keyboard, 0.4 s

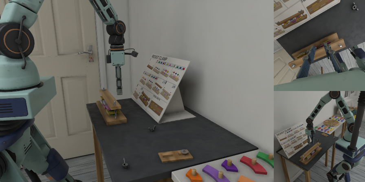R -92 255 977, 0 100 0, 12 0 -99, 38. Base. Camera 386, -1 26 96, 100 3 0

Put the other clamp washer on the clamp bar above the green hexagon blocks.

> d50 f11 s80 q1
